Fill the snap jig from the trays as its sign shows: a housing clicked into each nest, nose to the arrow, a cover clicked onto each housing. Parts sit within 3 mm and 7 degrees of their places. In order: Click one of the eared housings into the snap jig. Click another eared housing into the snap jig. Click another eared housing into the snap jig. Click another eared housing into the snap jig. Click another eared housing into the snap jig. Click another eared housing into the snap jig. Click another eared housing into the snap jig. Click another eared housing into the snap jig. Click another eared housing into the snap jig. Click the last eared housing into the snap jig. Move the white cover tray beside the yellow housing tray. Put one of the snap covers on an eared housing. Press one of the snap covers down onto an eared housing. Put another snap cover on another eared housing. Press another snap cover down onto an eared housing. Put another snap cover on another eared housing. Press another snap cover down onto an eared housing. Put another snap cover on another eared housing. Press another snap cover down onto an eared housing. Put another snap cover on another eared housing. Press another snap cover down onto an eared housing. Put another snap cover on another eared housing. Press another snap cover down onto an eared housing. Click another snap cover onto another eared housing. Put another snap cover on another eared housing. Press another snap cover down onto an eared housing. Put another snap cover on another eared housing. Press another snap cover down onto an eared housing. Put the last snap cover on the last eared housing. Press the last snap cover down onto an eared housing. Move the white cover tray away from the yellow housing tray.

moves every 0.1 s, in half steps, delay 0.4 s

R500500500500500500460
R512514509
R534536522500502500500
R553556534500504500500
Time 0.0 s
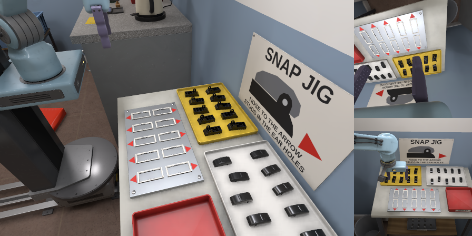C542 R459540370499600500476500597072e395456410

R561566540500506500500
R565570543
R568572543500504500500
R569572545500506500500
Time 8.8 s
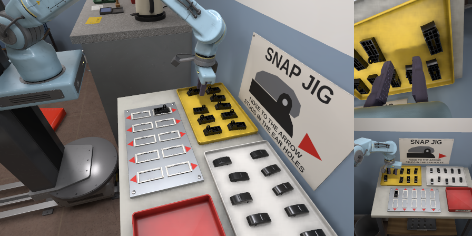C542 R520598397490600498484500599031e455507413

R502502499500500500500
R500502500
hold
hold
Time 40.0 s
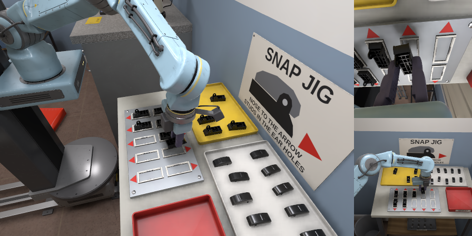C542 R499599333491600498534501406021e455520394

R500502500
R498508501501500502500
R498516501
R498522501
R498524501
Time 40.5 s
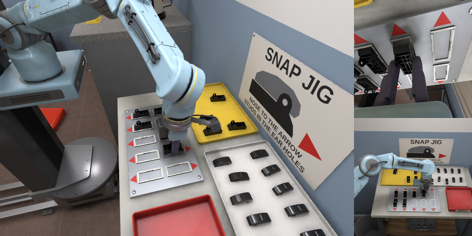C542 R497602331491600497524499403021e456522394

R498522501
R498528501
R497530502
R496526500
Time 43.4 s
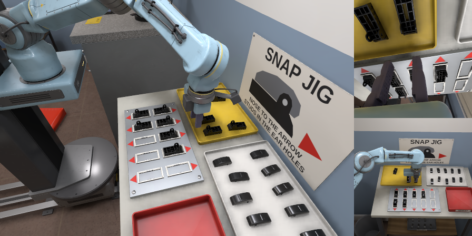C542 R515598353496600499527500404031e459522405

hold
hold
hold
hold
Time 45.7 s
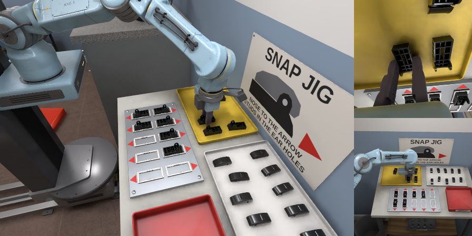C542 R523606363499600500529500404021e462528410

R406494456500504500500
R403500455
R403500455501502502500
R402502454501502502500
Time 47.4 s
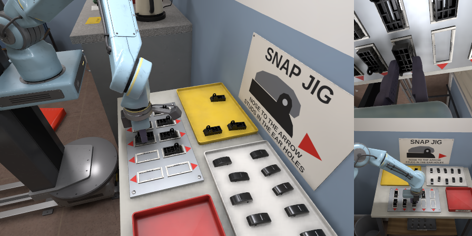C542 R476602341499600500524501403021e450503402

R498524501
hold
R500510500
R500498500
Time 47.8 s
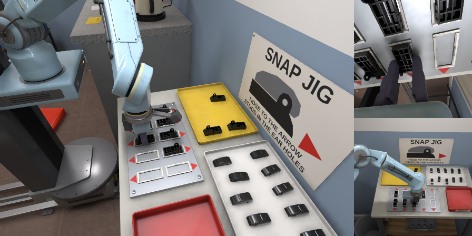C542 R476605341498600500524500403021e451505401

R499494498
hold
hold
R501496497500500500510
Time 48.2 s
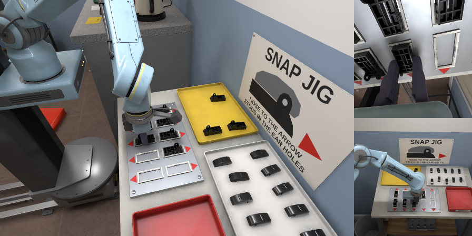C542 R476605341498600500524501403021e451505401

R501498497
hold
hold
R500498500
R502492499
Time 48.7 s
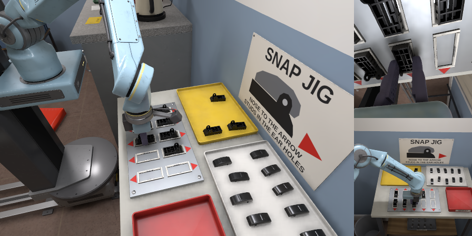C542 R476605341498600500524501403021e451505401

R501482497
R503476498500496500500
R515476510499482498500
R531482524501464497500
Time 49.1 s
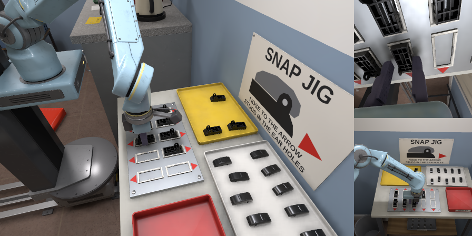C542 R476604341498600500524500403031e451505401

R546490538501444497500
R554496544499428498500
R559498551499422498500
R560498553499422498500
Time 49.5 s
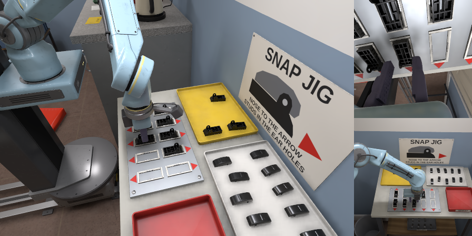C542 R477600341499600500530500404031e450502402

R558500554499422498500
R556500555499422498500
R556498555498422497500
R555498553498422497500
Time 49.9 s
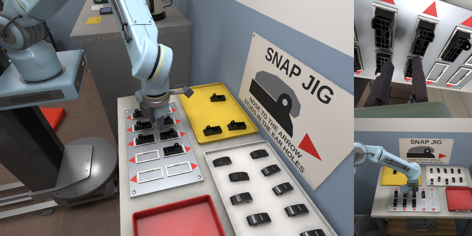C542 R488599350500600500571500430031e449500404

R554498556498422497500
R553500554498422497500
R553500554496422498500
R551500554496422498500
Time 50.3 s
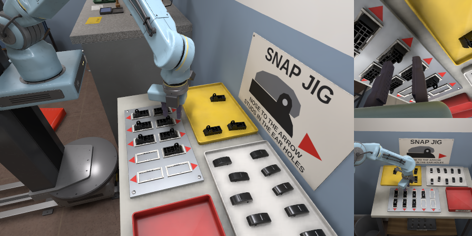C542 R500598362502600500598498481031e449500406

R551498554496424498500
R550498552496422498500
R548500553496422498500
R547500551495422496500
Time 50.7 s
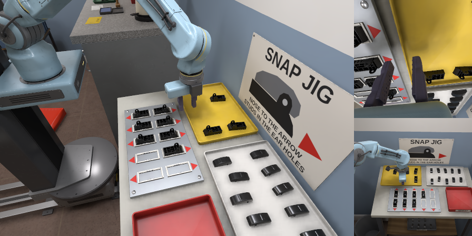C542 R512598374504600500592496540031e451502407

R549500550495422496500
R547500547495426496500
R538500540496436498500
R530500531496450498500
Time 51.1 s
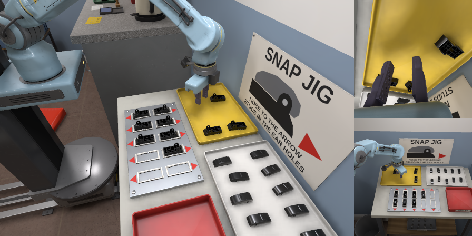C542 R523598385505600500554497584031e453506409

R517500518497472499500
hold
hold
hold
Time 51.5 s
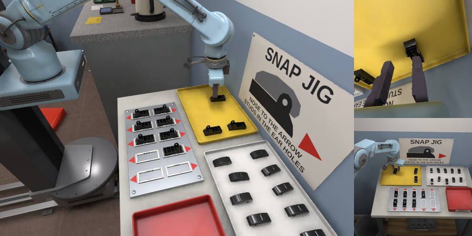C542 R533598395507600501503499600031e456512410

R502514499
R502526499501500497500
R504534500
R503532501
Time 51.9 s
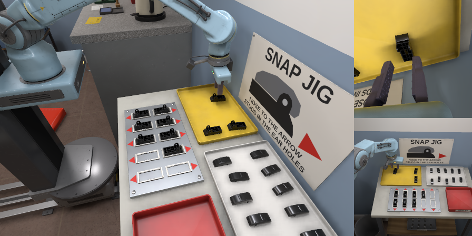C542 R535598397507600500490500600031e457514410

R503528501
R502518499500500500469
R501508497
R500502496
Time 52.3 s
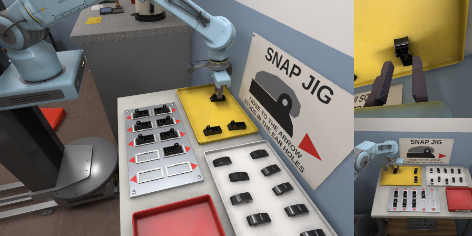C542 R535603397508600501490500600031e458516410

hold
hold
hold
hold
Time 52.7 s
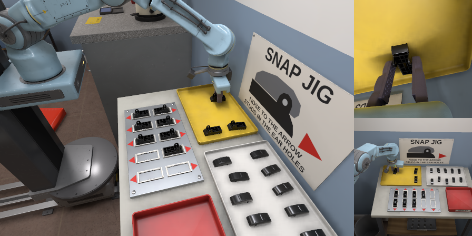C542 R536607397508600501490500600023e459519409

hold
R498474492500510500500
R493450481501522502500
R484450461504544502500
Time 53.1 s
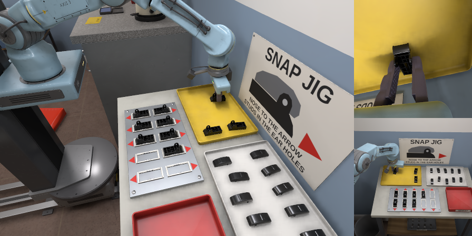C542 R536607397508600501490500600021e459519409

R477468442505566504500
R474486429506578506500
R473494428504580507500
R471500424503580505500
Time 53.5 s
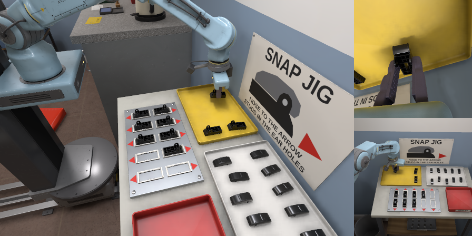C542 R534600394508600500502500600021e458516409

R471500424503582505500
R470500422503582505500
R470502422500582504500
R467500422500582504500
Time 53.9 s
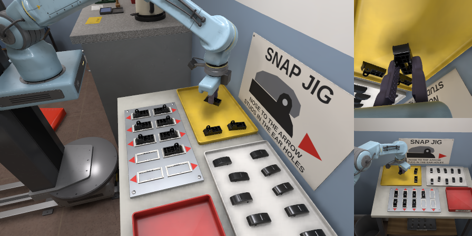C542 R529597379504600500557498582021e456513405

R467502422500582504500
R466502420499582505500
R464500421498582504500
R464500424498582504500
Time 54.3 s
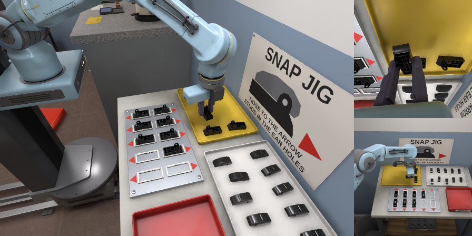C542 R522597362501600499594500534021e455515400

R463500422498582504500
R462502420496582505500
R460502421495582503500
R459504424495582503500
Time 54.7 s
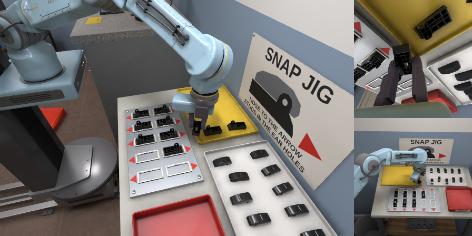C542 R515597345497600499596503473021e455519394

R461508428495578503500
R469520444494562501500
R480528463496544500500
R489520481498524501500
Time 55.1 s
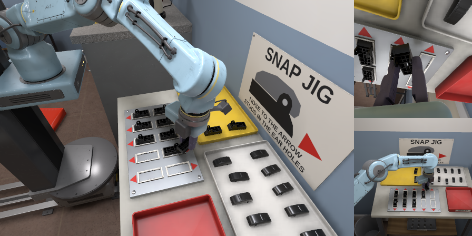C542 R506597328493600498562503422021e454524386

hold
R500500500
hold
hold
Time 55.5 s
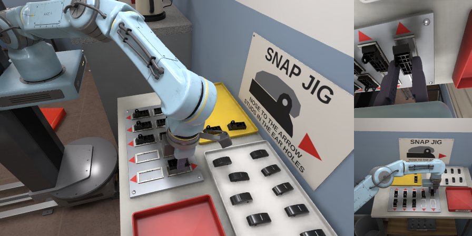C542 R500602318491600498525500403021e452531378

R500508500
R500516500497498499500
R500522500
R501522502
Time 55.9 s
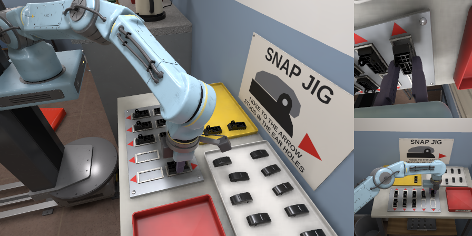C542 R500602317491600498524501403021e451533377

R498524501
R498530501
R497530499
hold
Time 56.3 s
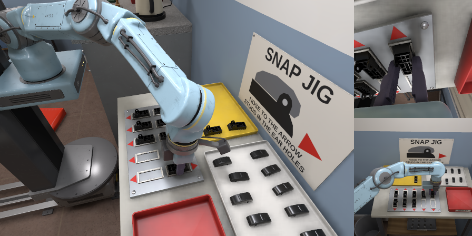C542 R500605317491600497525499403021e452533378

R500514500
R500498500
R502494499
hold
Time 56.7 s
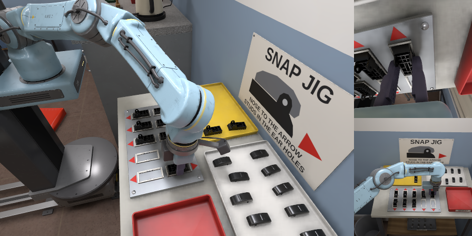C542 R500605317491600497525499403021e452534377

hold
R501494497500500500510
R501496497
hold
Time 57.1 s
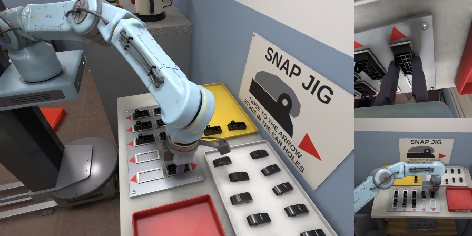C542 R500605317491600497525499403021e452534378

hold
R501494497
R501492497
R502482496
R503474498
R511474514501502497500
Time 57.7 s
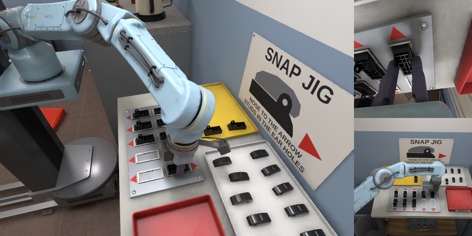C542 R500605317491600497525499403026e452534377

R524482532501502495500
R542490554502502492500
R553496569502502492500
R557496576503502489500
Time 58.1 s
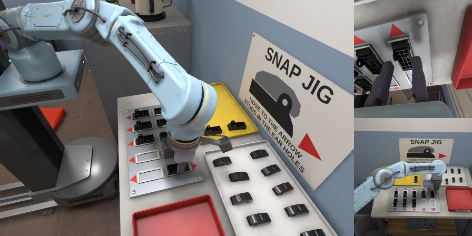C542 R501601317491600497525499403031e451533377

R557498576503502489500
R555498577503502489500
R554498575503502489500
R546498561502500492500
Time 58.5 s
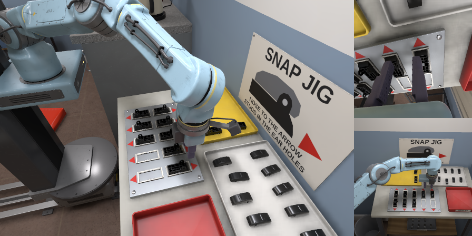C542 R509599327496600498523499403031e454529384

R537500546503500493500
R520500525
hold
hold
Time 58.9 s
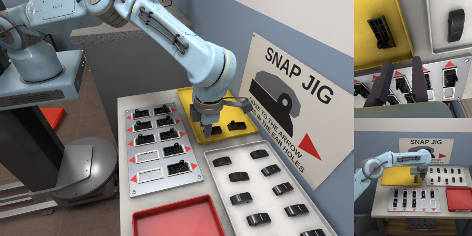C542 R521598343505600500522499402031e457527394

R500500500
R500502500
R502514499
R503526501
